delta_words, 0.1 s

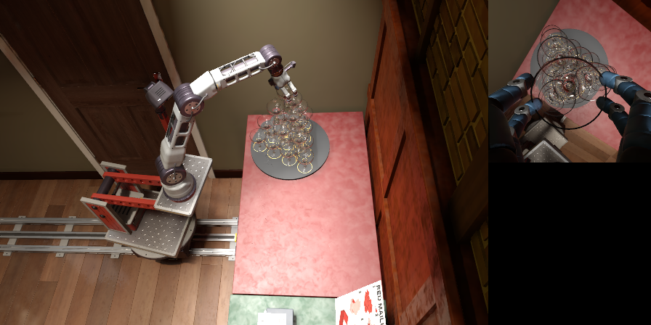R 5 1408 1338, 22 97 13, 53 0 -85, 81, tips 19 -52 147, 18 45 146, -18 45 146, -18 -47 147. Base. Camera 1852, -11 82 56, 99 13 0

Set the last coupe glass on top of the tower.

R up 1 open 20t500490500i500513500m500514500r500489500 B500500500
